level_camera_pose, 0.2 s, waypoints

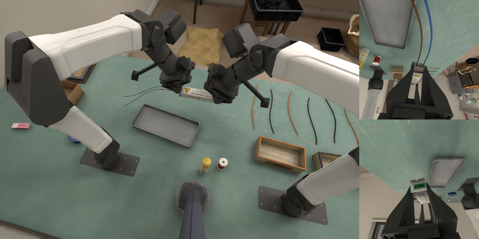R 128 495 384, -47 85 24, -26 12 -96, 31. L -7 491 420, 53 85 -3, 25 -12 96, 21. Camera 1450, 0 86 52, 100 0 0
R532624346453585524474512404031 L498623355553585497525488596021

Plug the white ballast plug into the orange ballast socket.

R532624346453585523475512404021 L498623355553585497525488596048
